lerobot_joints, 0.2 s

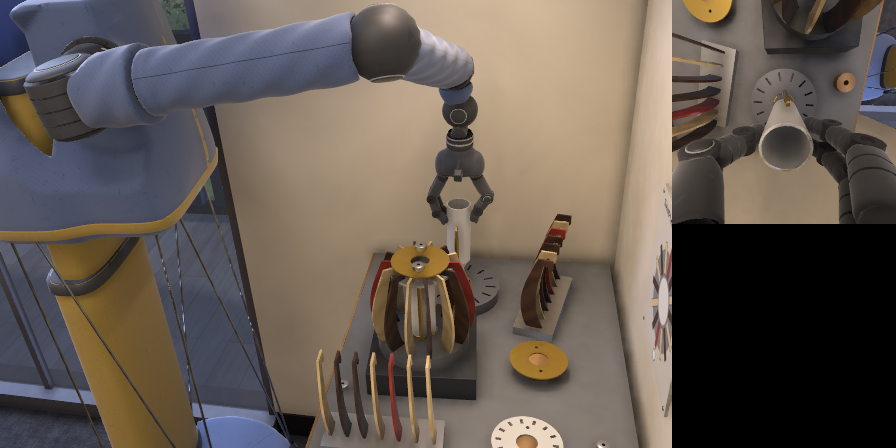R joints 99 5 -116 90 -64 10 1, 747 129 235, -1 1 -100, -99 11 1, 46, tips 0 -34 176, 15 34 178, -15 34 178. Torso joints 888. Base. Camera 760 -1311 1071, -18 84 -51, 98 16 -10
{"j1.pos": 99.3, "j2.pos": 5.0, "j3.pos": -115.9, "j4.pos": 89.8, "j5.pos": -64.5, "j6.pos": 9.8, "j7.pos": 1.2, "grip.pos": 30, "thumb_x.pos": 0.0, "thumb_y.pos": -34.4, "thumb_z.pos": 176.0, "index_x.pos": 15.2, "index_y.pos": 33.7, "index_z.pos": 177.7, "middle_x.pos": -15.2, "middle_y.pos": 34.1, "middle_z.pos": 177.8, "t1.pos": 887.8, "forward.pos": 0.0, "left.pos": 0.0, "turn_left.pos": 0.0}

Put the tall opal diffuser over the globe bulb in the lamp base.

{"j1.pos": 96.9, "j2.pos": 4.6, "j3.pos": -116.9, "j4.pos": 88.8, "j5.pos": -63.2, "j6.pos": 7.7, "j7.pos": 0.7, "grip.pos": 20, "thumb_x.pos": 0.0, "thumb_y.pos": -9.3, "thumb_z.pos": 168.0, "index_x.pos": 15.2, "index_y.pos": 13.7, "index_z.pos": 172.6, "middle_x.pos": -15.2, "middle_y.pos": 13.1, "middle_z.pos": 171.8, "t1.pos": 887.9, "forward.pos": 0.0, "left.pos": 0.0, "turn_left.pos": 0.0}
